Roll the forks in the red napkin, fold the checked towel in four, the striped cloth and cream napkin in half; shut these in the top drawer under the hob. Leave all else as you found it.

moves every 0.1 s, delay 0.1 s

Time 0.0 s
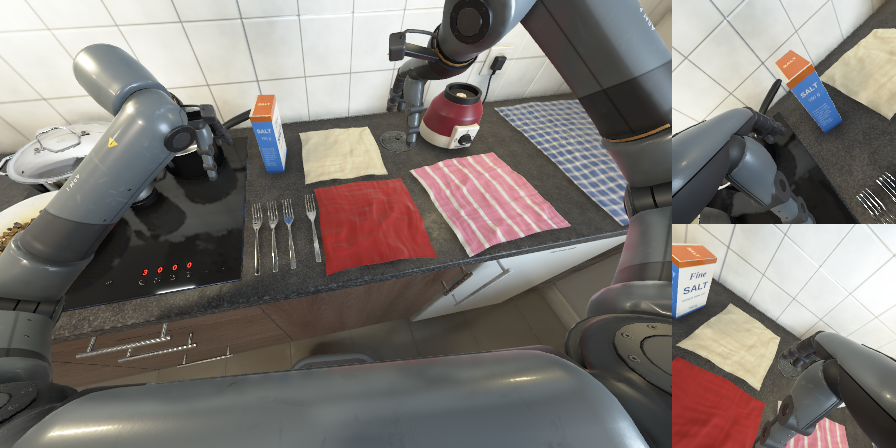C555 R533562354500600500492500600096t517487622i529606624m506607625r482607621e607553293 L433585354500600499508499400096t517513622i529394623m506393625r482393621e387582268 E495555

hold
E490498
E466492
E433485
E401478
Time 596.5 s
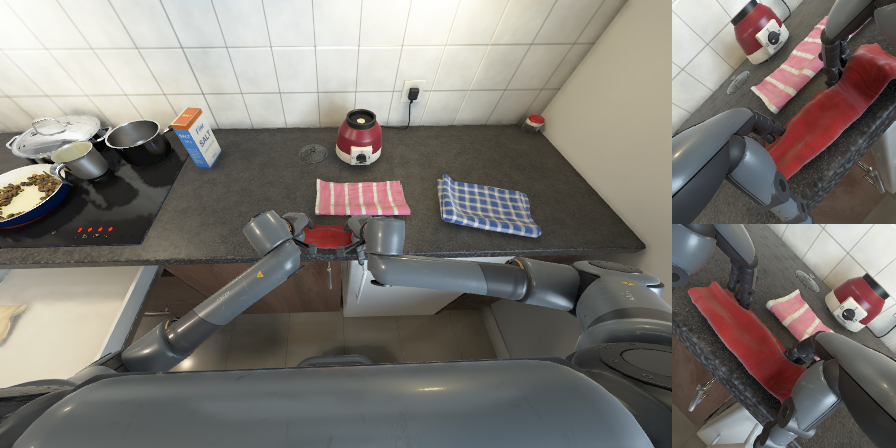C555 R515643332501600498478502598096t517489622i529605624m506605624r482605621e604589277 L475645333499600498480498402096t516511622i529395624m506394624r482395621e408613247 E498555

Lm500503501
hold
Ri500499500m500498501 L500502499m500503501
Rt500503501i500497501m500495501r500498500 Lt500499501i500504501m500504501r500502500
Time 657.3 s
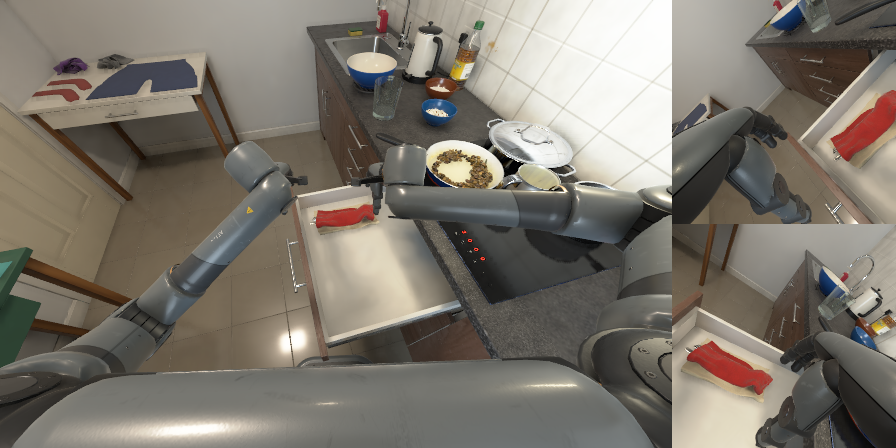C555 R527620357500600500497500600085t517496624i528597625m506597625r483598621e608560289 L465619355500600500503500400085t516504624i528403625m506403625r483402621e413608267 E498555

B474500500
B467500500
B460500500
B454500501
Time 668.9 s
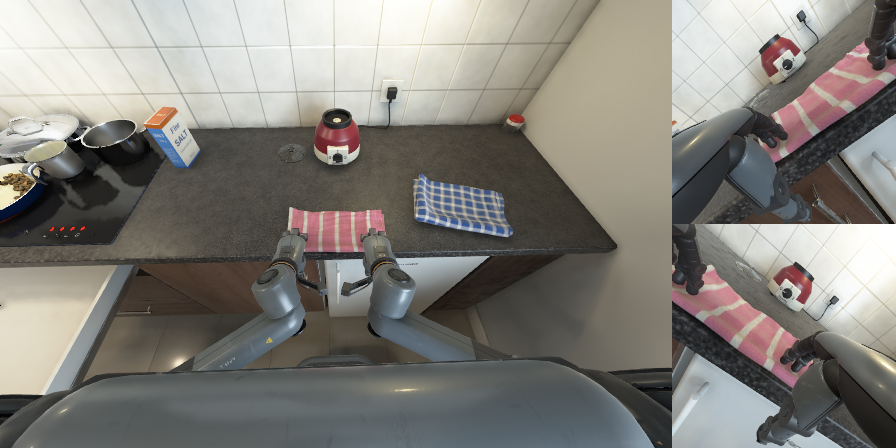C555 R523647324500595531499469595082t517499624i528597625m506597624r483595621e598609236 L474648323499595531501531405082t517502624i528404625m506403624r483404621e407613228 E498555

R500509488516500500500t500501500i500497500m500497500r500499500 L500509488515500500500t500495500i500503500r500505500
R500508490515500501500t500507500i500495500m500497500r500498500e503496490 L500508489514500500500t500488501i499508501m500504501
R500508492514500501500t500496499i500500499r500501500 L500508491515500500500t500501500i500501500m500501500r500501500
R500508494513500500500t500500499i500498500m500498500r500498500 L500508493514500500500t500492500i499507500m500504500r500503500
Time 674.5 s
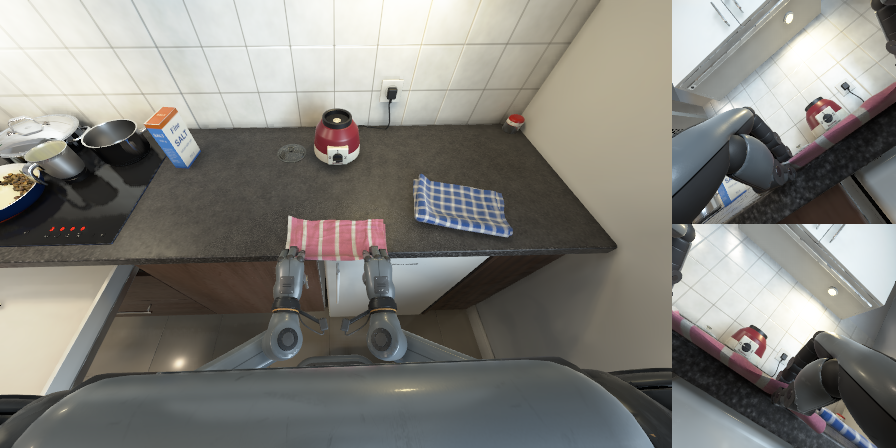C555 R523644323499557582499418557000t517538625i524551625m506551625r487547621e599608232 L474644322499558582500582442000t517462624i524449625m506450625r487452621e403610223 E498555

R501484501497500500500 L500484501498500500500
R501480502496500500500 L500480502497500500500
R501478503497500500500 L500478504496500500500
R500476507496500500500 L499475508495500500500
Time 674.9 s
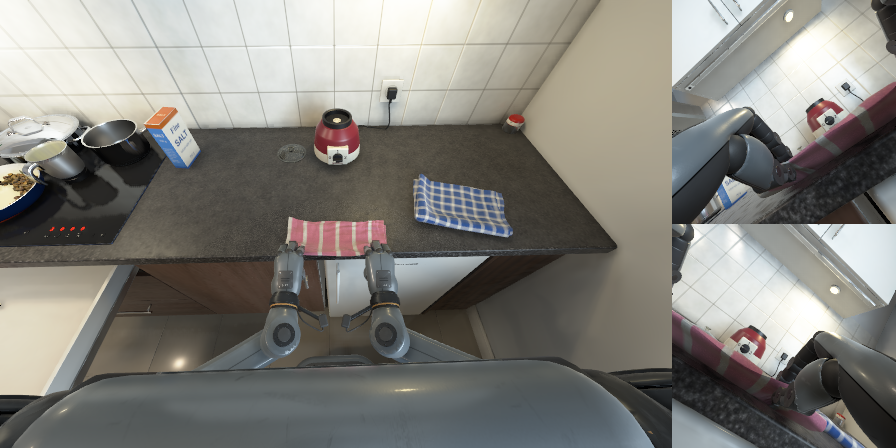C555 R523636323499561579499421561000t517538625i524551625m506551625r487547621e601607230 L474636323499561579500579439000t517462624i524449625m506450625r487452621e402609221 E498555

R500473512495500500500 L499473512495500500500
R500471516495500500500e501500507 L500471516495500500500
R501470519495500500500e499502511 L500469519495500500500
R501469521495500500500e496504513 L499468520496500500500e506507514
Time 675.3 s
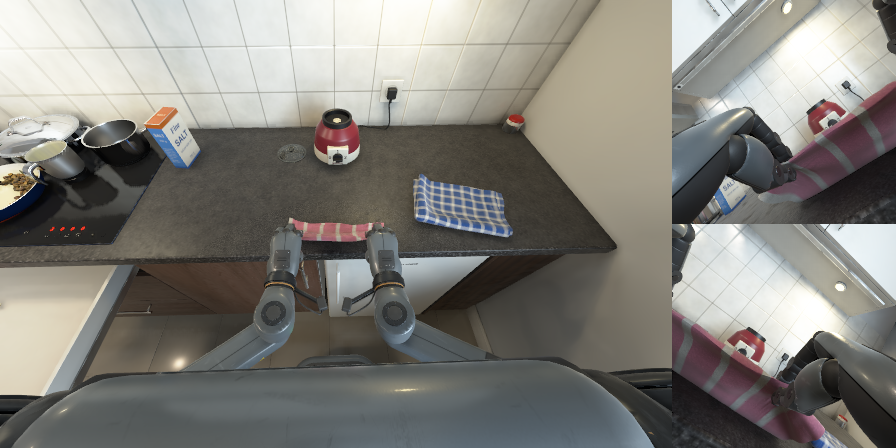C555 R523625329499567575499425567000t517538625i524552625m506551625r487547621e601607232 L474626328499567574500574433000t517462624i524449625m506450625r487452621e403610222 E498555

R500468522496500499500e494505516 L500467521496500500500e507507519
R500466523496501499500e493505521 L499466523496499500500e509507524
R500465525496501500500e492505526 L499465525497499500500e509507529
R500465527496500500500e491504531 L499464526497500500500e509506535
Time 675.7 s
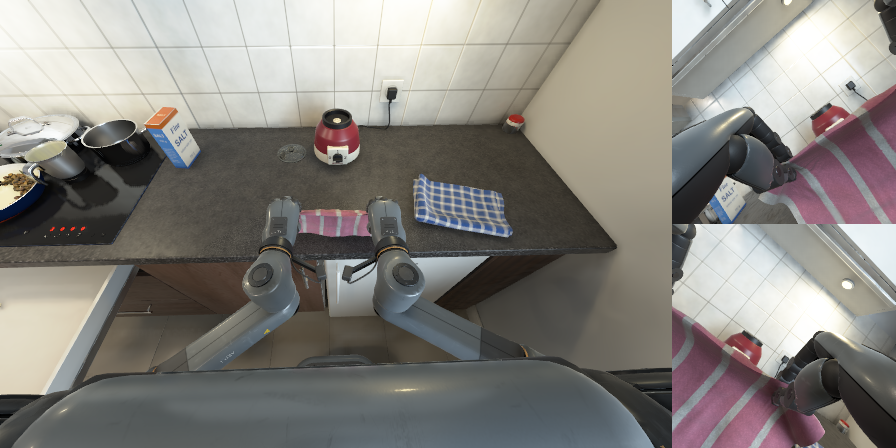C555 R523611338500572570499430572000t517538625i524552625m506551625r487547621e599609239 L474612338499572570501570428000t517462624i524449625m506450625r487452621e407613230 E498555

R500467526497500500500e491503532 L499466526497500500500
R500478516 L500479516498500500500
R500492505500500500500 L500492505
hold
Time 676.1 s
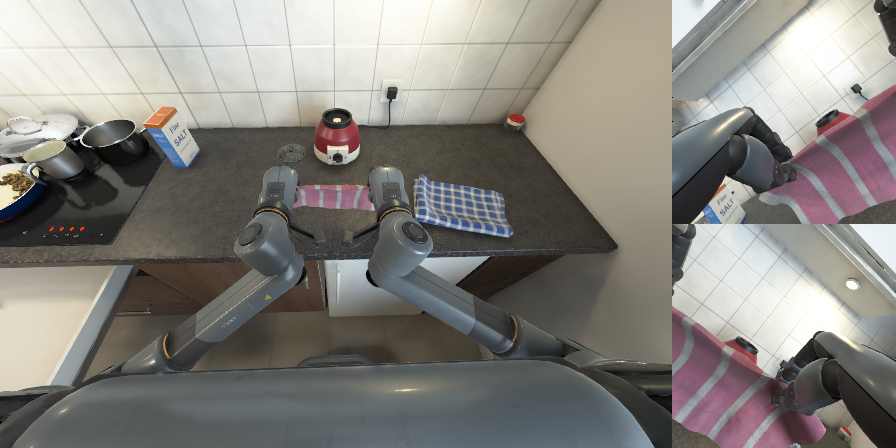C555 R523600347499574567499433574000t517538625i524552625m506551625r487547621e595610250 L474600346500574567501567426000t517462624i524449625m506450625r487452621e410615243 E498555

hold
hold
hold
R501501502 L499501501
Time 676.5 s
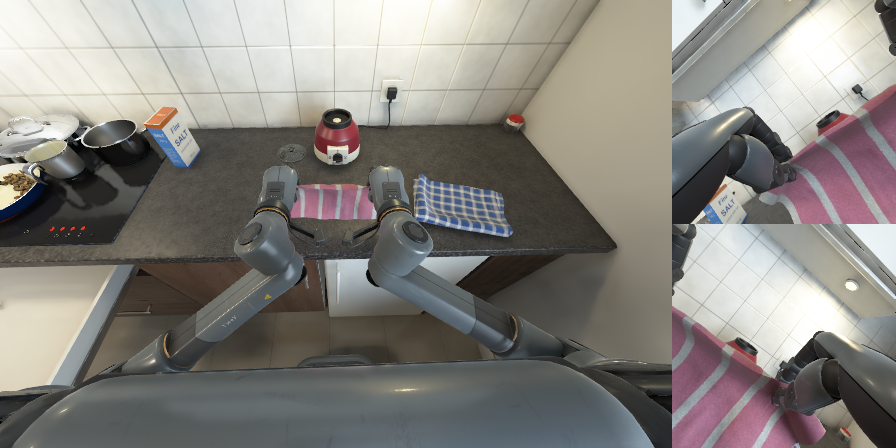C555 R523600347499574567499433574000t517538625i524552625m506551625r487547621e596610251 L474600346500574567501567426000t517462624i524449625m506450625r487452621e410615243 E498555

R501501501 L499501501
L499501501
hold
hold
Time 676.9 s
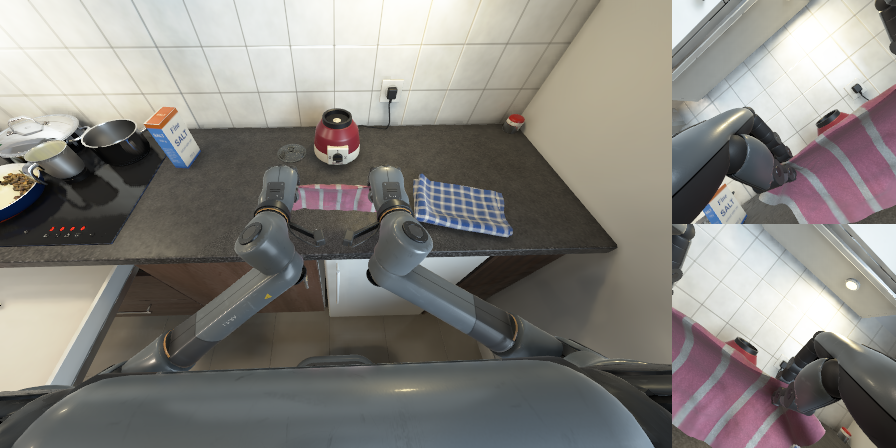C555 R523600347499574567499433574000t517538625i524552625m506551625r487547621e596610251 L474601347500574567501567426000t517462624i524449625m506450625r487452621e410615243 E498555

hold
hold
R501500500
hold
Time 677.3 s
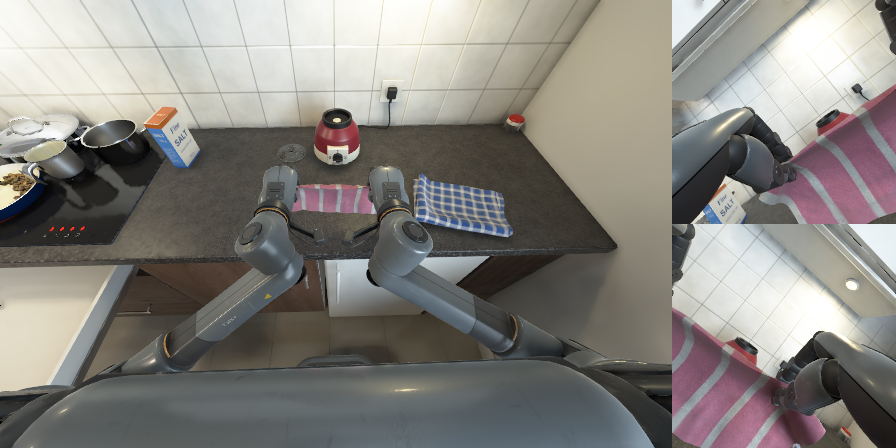C555 R523600347499574567499433574000t517538625i524552625m506551625r487547621e596610251 L474601347500574567501567426000t517462624i524449625m506450625r487452621e410615243 E498555

hold
hold
hold
hold
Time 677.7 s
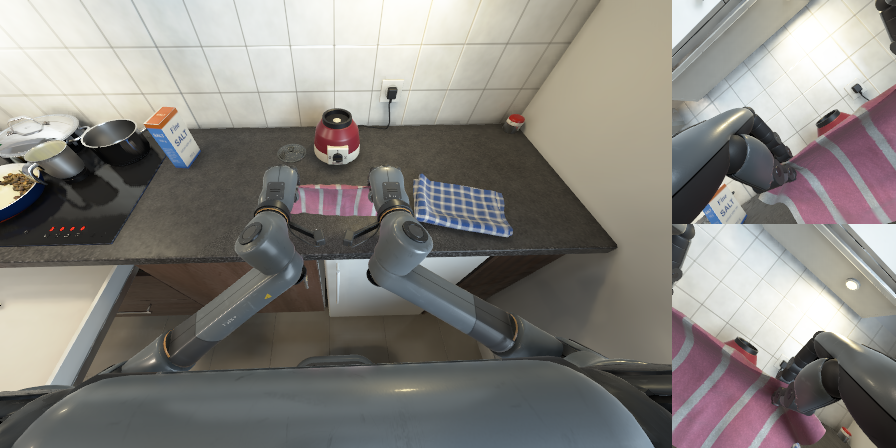C555 R523600347499574567499433574000t517538625i524552625m506551625r487547621e596610251 L474601347500574567501567426000t517462624i524449625m506450625r487452621e410615243 E498555

hold
hold
hold
hold
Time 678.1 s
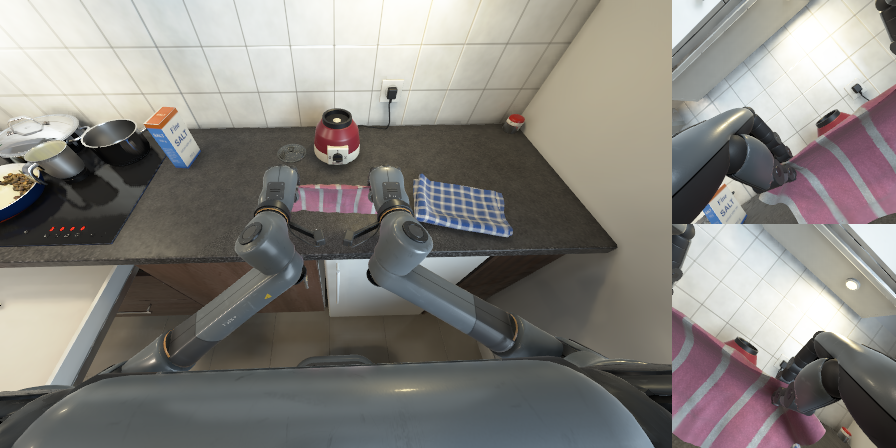C555 R523600347499574567499433574000t517538625i524552625m506551625r487547621e596610251 L474601347500574567501567426000t517462624i524449625m506450625r487452621e410615243 E498555

hold
hold
hold
hold
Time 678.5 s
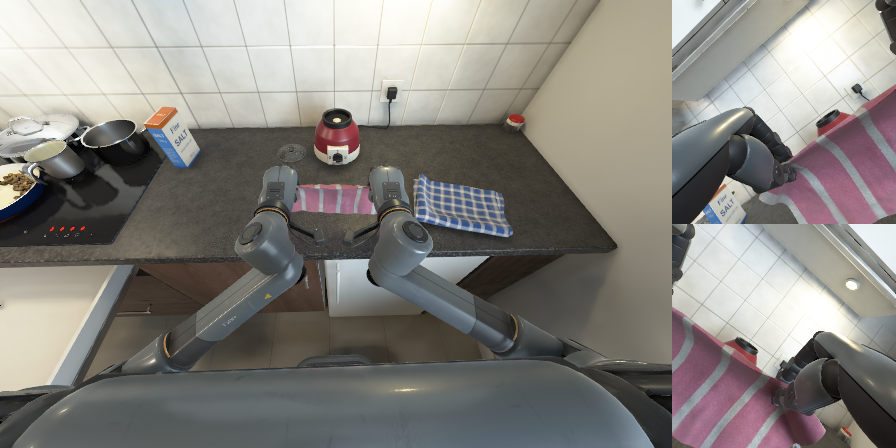C555 R523600347499574567499433574000t517538625i524552625m506551625r487547621e596610251 L474601347500574567501567426000t517462624i524449625m506450625r487452621e410615243 E498555

hold
hold
hold
hold
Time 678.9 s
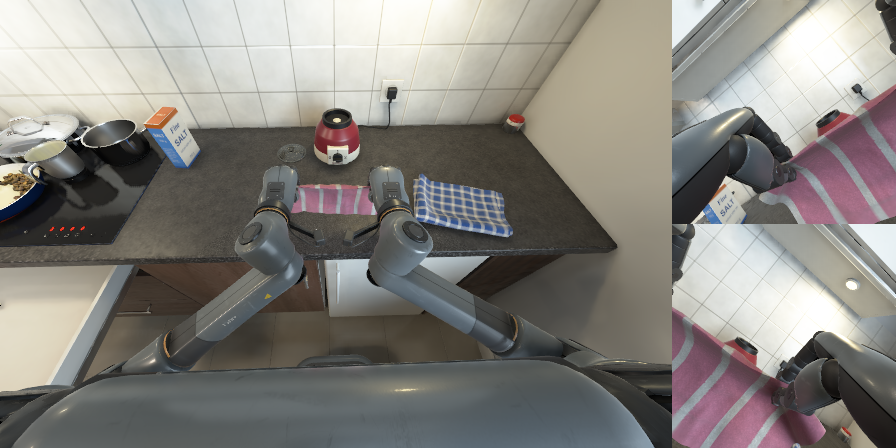C555 R523600347499574567499433574000t517538625i524552625m506551625r487547621e596610251 L474601347500574567501567426000t517462624i524449625m506450625r487452621e410615243 E498555

hold
hold
hold
hold
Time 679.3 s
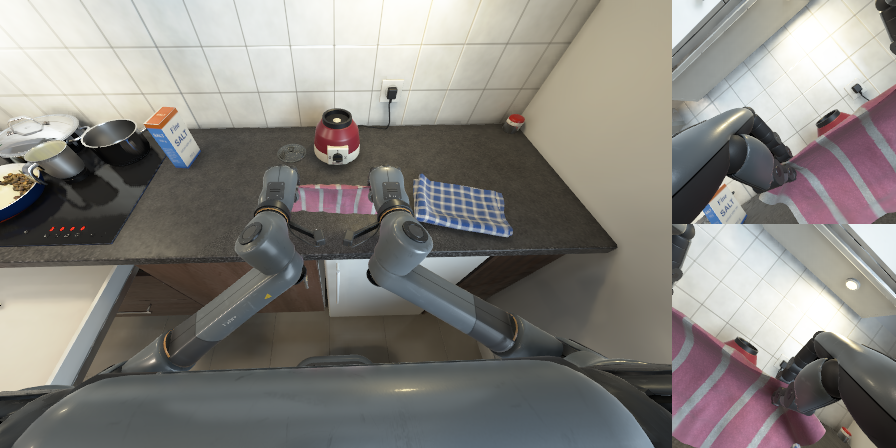C555 R523600347499574567499433574000t517538625i524552625m506551625r487547621e596610251 L474601347500574567501567426000t517462624i524449625m506450625r487452621e410615243 E498555

B500500502
B500500507
B500500515
B500500523
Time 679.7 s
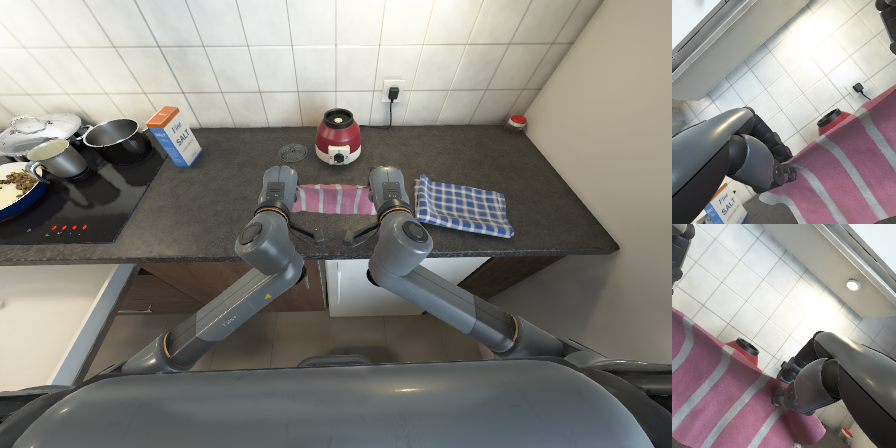C555 R523600347499574567499433574000t517538625i524552625m506551625r487547621e595610251 L474601347500574567501567426000t517462624i524449625m506450625r487452621e410615243 E498555

R499500500 B500500529
L498499499 B500500534
B500500539
L499500500 B500500545
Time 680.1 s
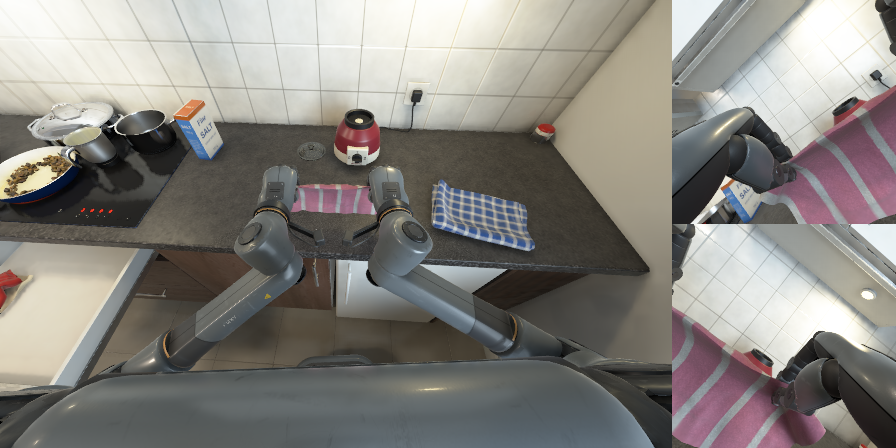C555 R523600347499574567499433574000t517538625i524552625m506551625r487547621e596610249 L474601347500574567501567426000t517462624i524449625m506450625r487452621e410615244 E498555

R500500500 B500500550
L498500500 B500500555
B500500560
B500500564
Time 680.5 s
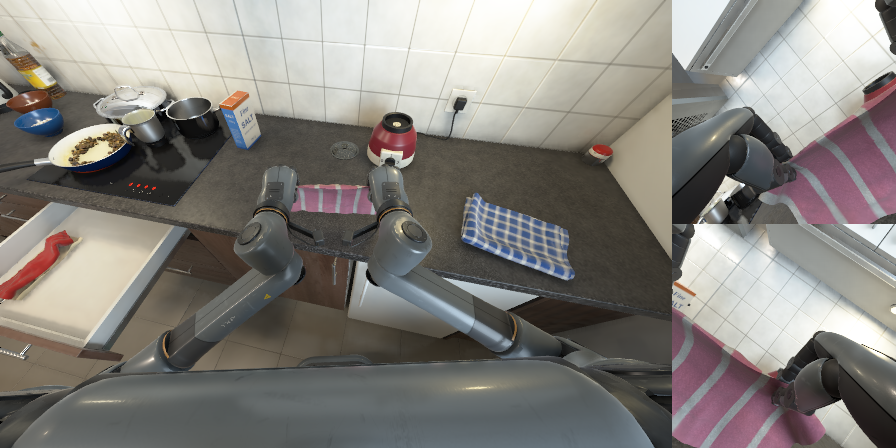C555 R522600347499574567499433574000t517538625i524552625m506551625r487547621e596610249 L474601347500574567501567426000t517462624i524449625m506450625r487452621e410615245 E498555

R500499500 B500500568
B500500572
R500500500 L499499500500499500500 B500500576
B500500579
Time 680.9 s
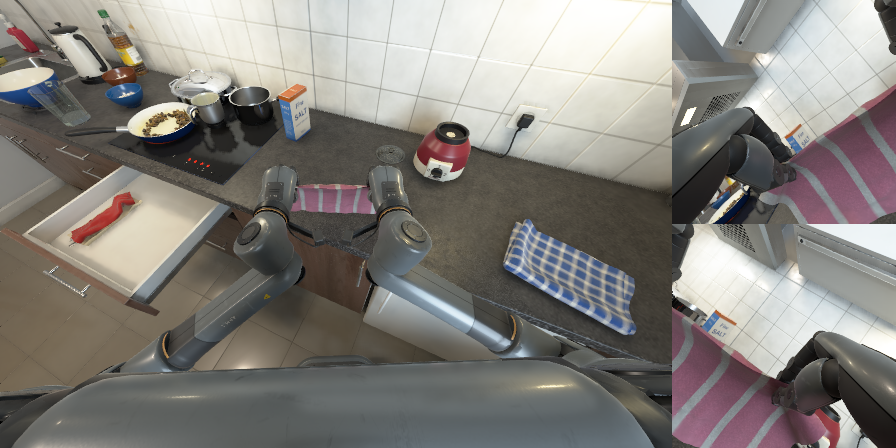C555 R522600347499574567499433574000t517538625i524552625m506551625r487547621e596610248 L474601347500574567501567426000t517462624i524449625m506450625r487452621e411615245 E498555

B500500581
L499500499 B500500583
B500500584
B500500586
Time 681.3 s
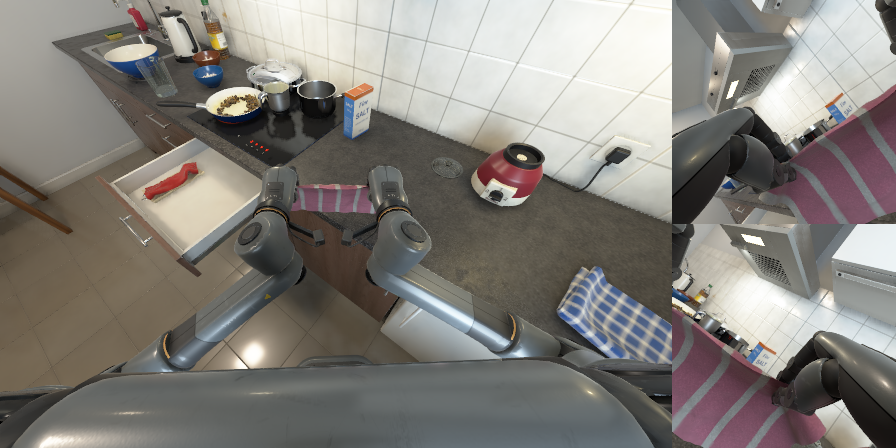C555 R522600347499574567499433574000t516538625i524551625m506551625r487547621e596610248 L474601346499574567501567426000t517462624i524449625m506450625r487452621e411615246 E498555

B500500586
B500500586
B500500585
B500500584
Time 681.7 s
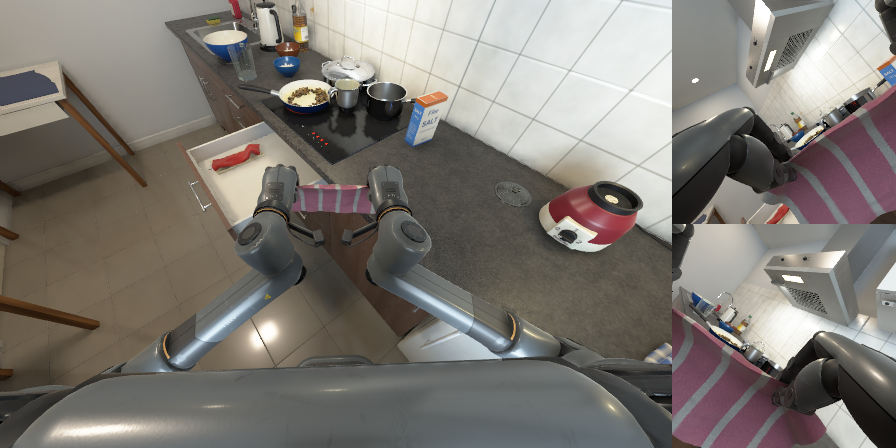C555 R522600347499574567499433574000t516538625i524551625m506551625r487547621e596610248 L474601346499574567501567426000t517462624i524449625m506450625r487452621e411615245 E498555

B500500582
B500500579
B500500577
B500500574
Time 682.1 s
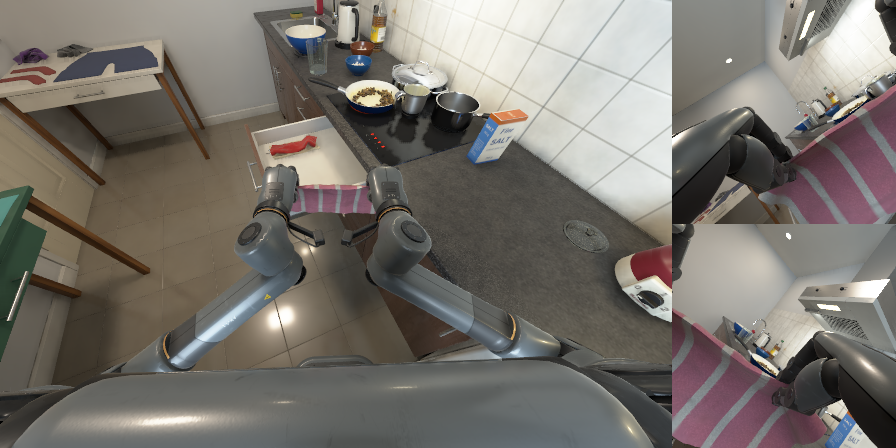C555 R522600347499574567499433574000t516538625i524551625m506551625r487547621e595610251 L474601346499574567501567426000t517462624i524449625m506450625r487452621e410615243 E498555

B500500571
B500500567
B500500562
B500500557
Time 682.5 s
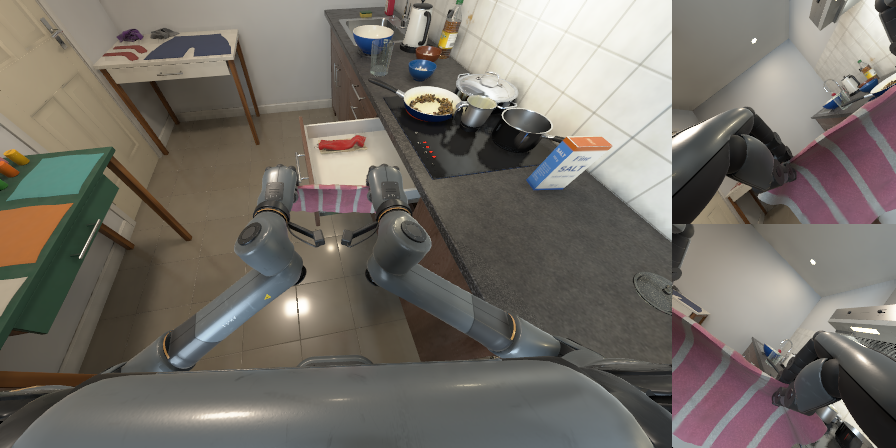C555 R522600347499574567499433574000t516538625i524551625m506551625r487547621e595610251 L474601346499574567501567426000t517462624i524449625m506450625r487452621e410615243 E498555

B500500552
B500500547
R502500500 B500500541
L500499500 B500500536
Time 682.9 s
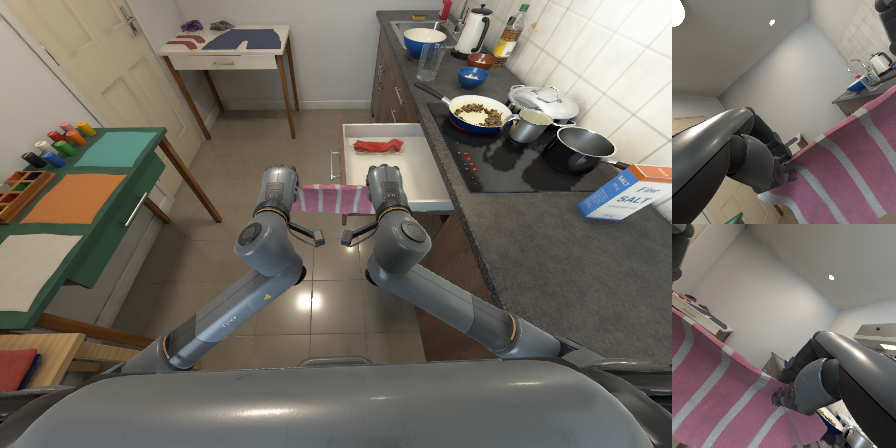C555 R522600347499574567499433574000t516538625i524551625m506551625r487547621e596610250 L474601346499574567501567426000t517462624i524449625m506450625r487452621e411615244 E498555

B500500530
L500500501 B500500524
B500500517
R502500499 L501500500 B500500510
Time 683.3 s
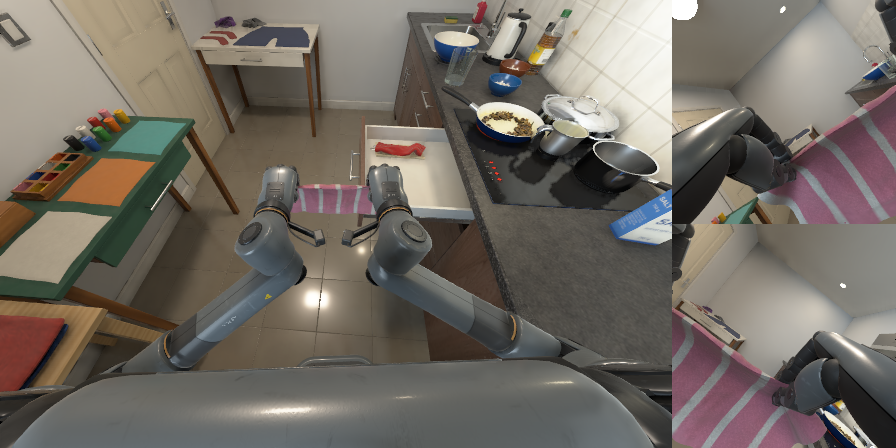C555 R522600347499574567499433574000t516538625i524551625m506551625r487547621e596610251 L474601347499574567501567426000t517462624i524449625m506450625r487452621e411615243 E498555

hold
L500499500 B505500498
B514500493
B524500486
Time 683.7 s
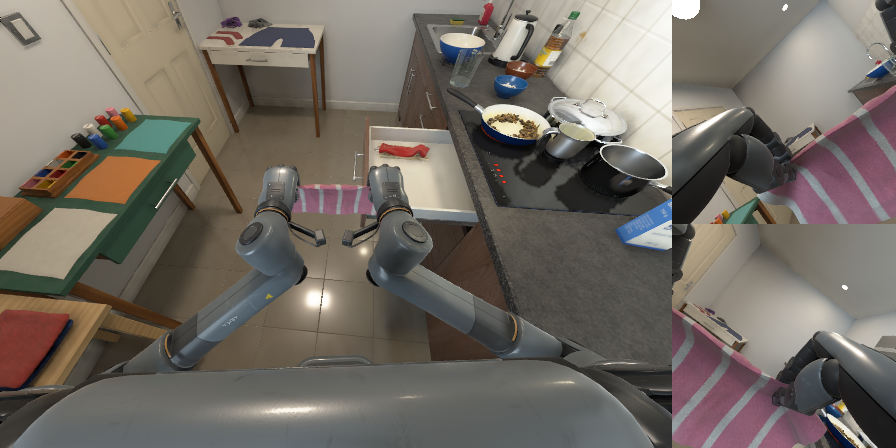C555 R523600347499574567499433574000t516538625i524551625m506551625r487547621e595610251 L474600347499574567501567426000t517462624i524449625m506450625r487452621e411615243 E498555

B533499479
R502502505 L500502504499501501500 B543499474
B551499472
L500500502500500500500 B557498470
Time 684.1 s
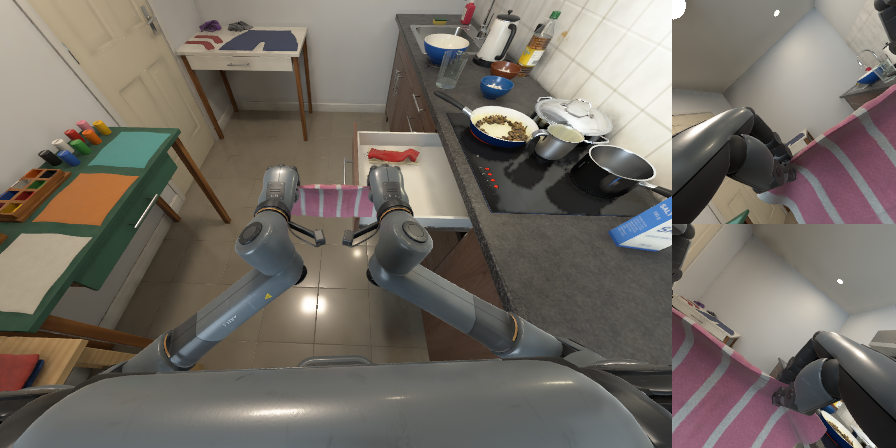C555 R523600347499574567499433574000t516538625i524551625m506551625r487547621e595610249 L474601347499574567500567426000t517462624i524449625m506450625r487452621e410615240 E498555

R501501501 B561498465
B565498464
B567498464
B567497463
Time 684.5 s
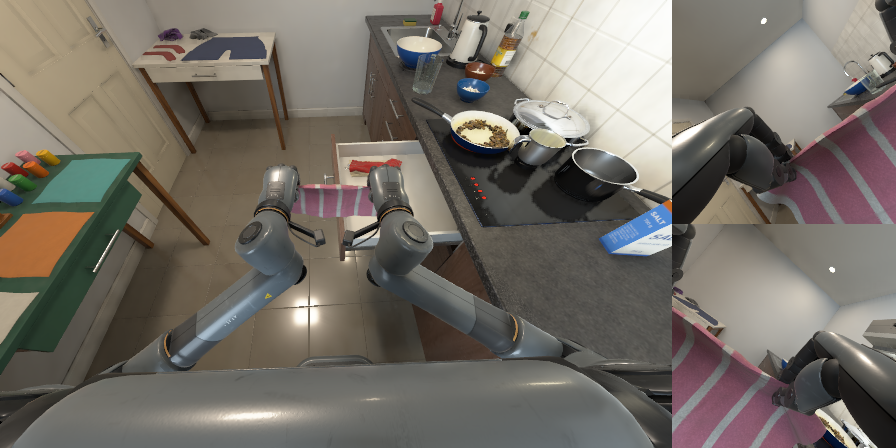C555 R523600347499574567499433574000t516538625i524551625m506551625r487547621e596610248 L474601347500574567501567426000t517462624i524449625m506450625r487452621e410615238 E498555

L500500500 B566497464
B562498467
B557498471
B551498472
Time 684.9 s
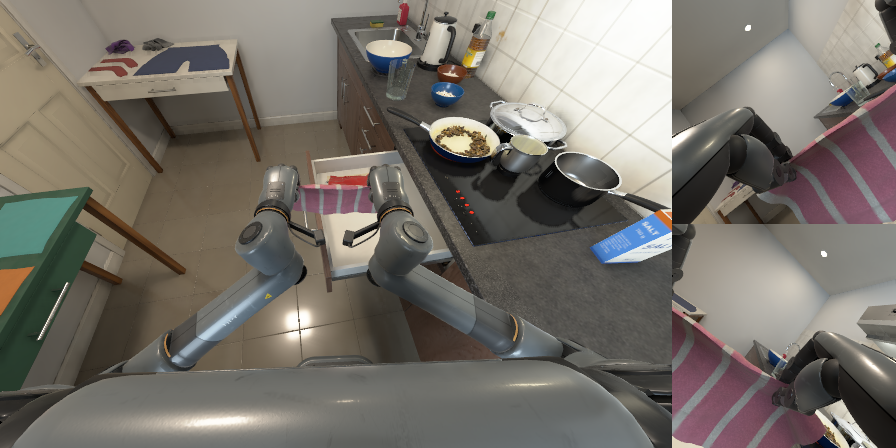C555 R523600347499574567499433574000t516538625i524551625m506551625r487547621e595610248 L474601346500574567501567426000t517462624i524449625m506450625r487452621e410615238 E498555

B544499476
B535499482
B526499487
B516499492
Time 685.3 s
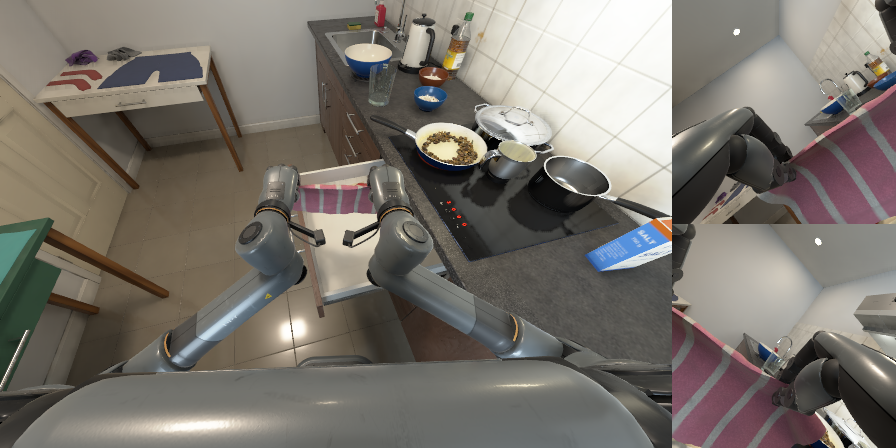C555 R523600347499574567499433574000t516538625i524551625m506551625r487547621e595610249 L474601346500575567501567425000t517462624i524449625m506450625r487452621e410615240 E498555

R500498497
hold
hold
hold
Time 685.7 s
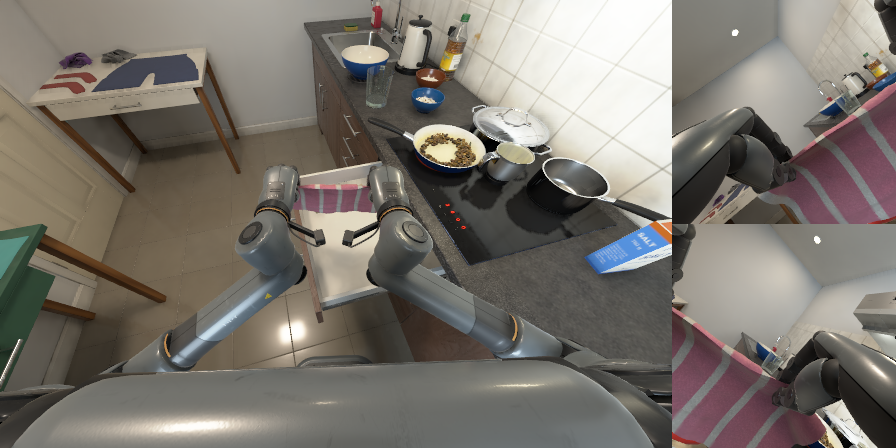C555 R523600347499574567499433574000t516538625i524551625m506551625r487547621e596610251 L474601347500574567501567426000t517462624i524449625m506450625r487452621e410615243 E498555

hold
hold
L499500500
hold
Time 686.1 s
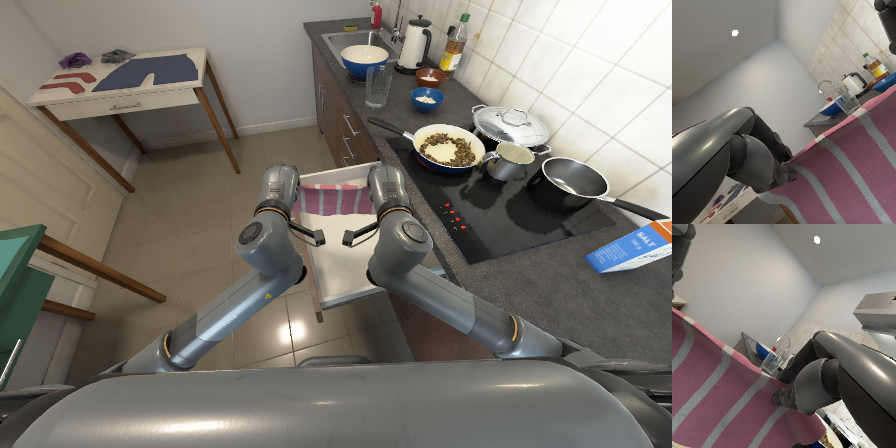C555 R523600347499574567499433574000t516538625i524551625m506551625r487547621e595610250 L474601347499574567501567426000t517462624i524449625m506450625r487452621e410615243 E498555

hold
hold
R500500501 L500500501 B500500500
hold
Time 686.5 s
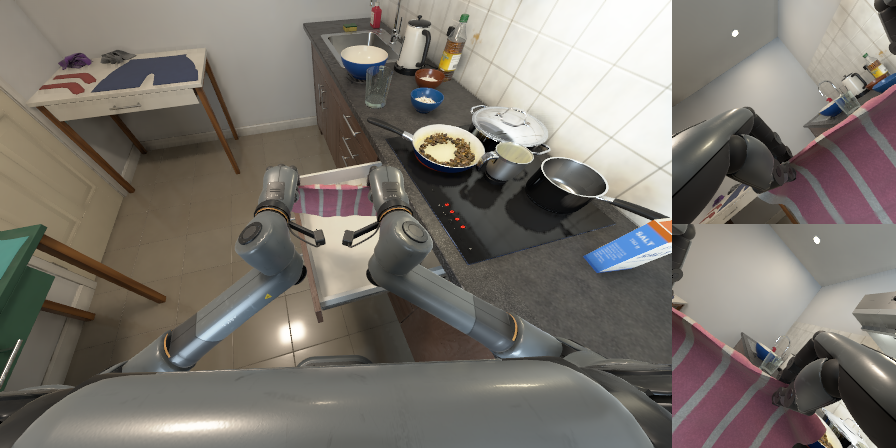C555 R523600347499574567499433574000t516538625i524551625m506551625r487547621e596610251 L474601347500574567501567426000t517462624i524449625m506450625r487452621e410615243 E498555

hold
hold
hold
hold
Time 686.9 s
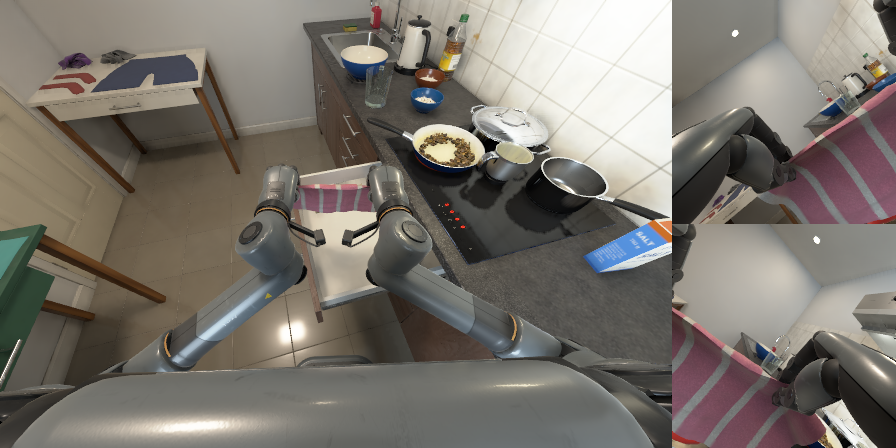C555 R523600347499574567499433574000t516538625i524551625m506551625r487547621e595610251 L474601347499574567501567426000t517462624i524449625m506450625r487452621e410615243 E498555

hold
hold
hold
hold
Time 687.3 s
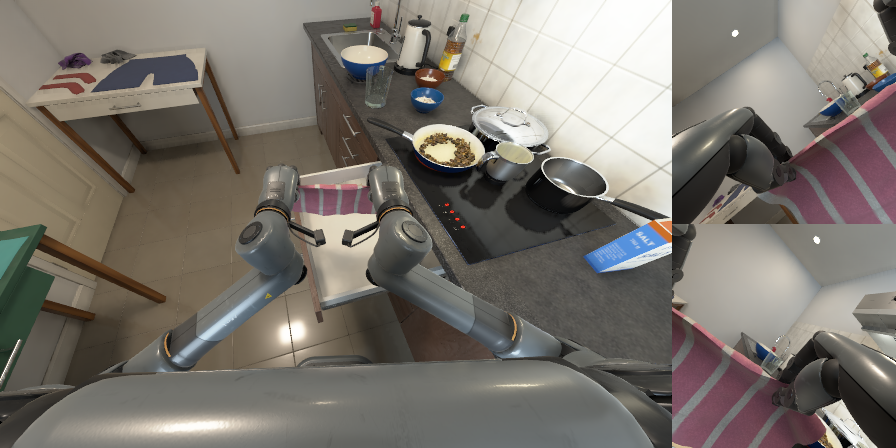C555 R523600347499574567499433574000t516538625i524551625m506551625r487547621e595610251 L474601347499574567501567426000t517462624i524449625m506450625r487452621e410615243 E498555

hold
hold
hold
hold
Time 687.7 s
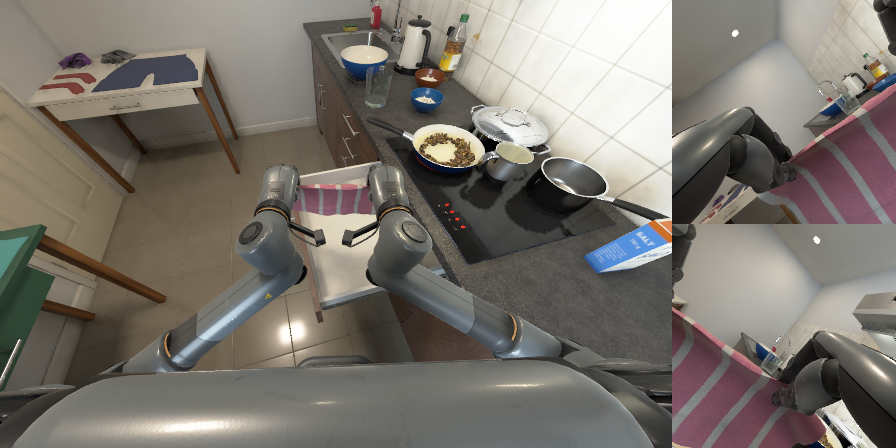C555 R523600347499574567499433574000t516538625i524551625m506551625r487547621e595610251 L474601347499574567501567426000t517462624i524449625m506450625r487452621e410615243 E498555

hold
hold
hold
hold
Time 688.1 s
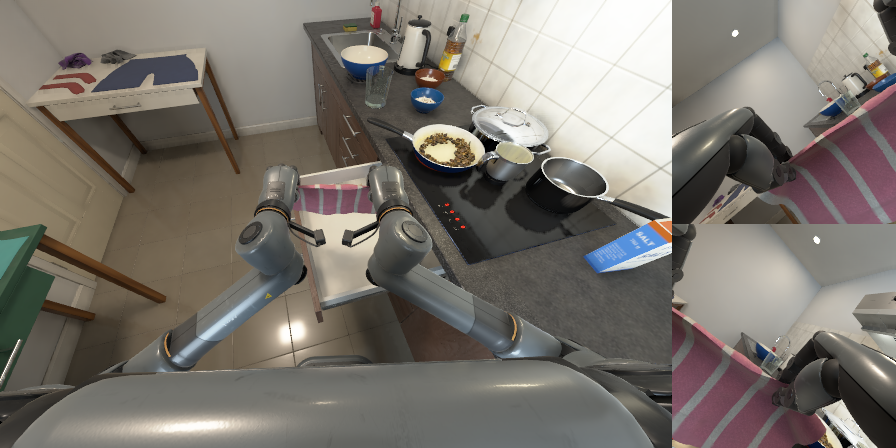C555 R523600347499574567499433574000t516538625i524551625m506551625r487547621e595610251 L474601347499574567501567426000t517462624i524449625m506450625r487452621e410615243 E498555

hold
hold
hold
hold
